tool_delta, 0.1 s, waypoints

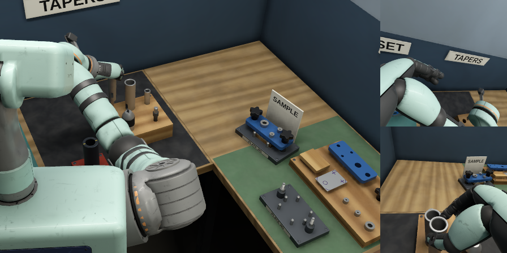R -148 863 1118, -1 79 62, 100 0 3, 10, tips 13 23 104, 13 54 105, 5 38 53. L -417 591 890, 85 40 33, 45 -23 -86, 81, tips 13 10 103, 18 -89 104, 3 -89 105. Camera 1900, 5 68 73, 100 -8 0

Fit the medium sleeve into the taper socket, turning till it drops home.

R489496482515500480490t501514496i502487495m500500500 L500500500500500500500
